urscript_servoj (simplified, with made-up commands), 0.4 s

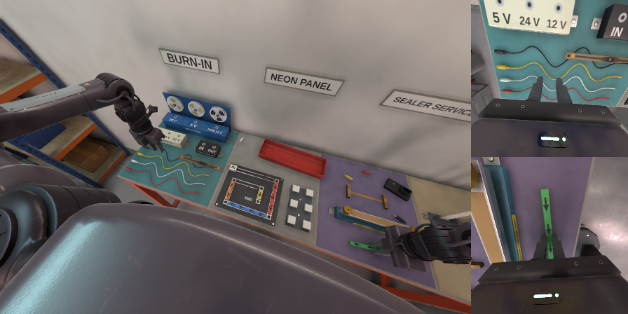R joints 87 90 -119 111 -60 -11 9, 319 -431 840, 0 -1 -100, -99 -15 0, 11. L joints 109 88 -122 101 -77 -2 -76, 375 478 923, 0 0 -100, 3 -100 0, 26. Torso joints 775. Base. Camera 119 25 1473, 51 19 -84, 35 -94 0
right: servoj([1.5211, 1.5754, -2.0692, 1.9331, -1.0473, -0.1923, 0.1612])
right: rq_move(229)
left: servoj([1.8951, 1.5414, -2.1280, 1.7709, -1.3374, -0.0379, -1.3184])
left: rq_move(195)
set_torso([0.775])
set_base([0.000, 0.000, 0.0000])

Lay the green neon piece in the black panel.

right: servoj([1.5356, 1.5933, -2.0451, 1.9543, -1.0876, -0.1896, 0.1689])
right: rq_move(236)
set_base([0.000, 0.000, 0.0001])
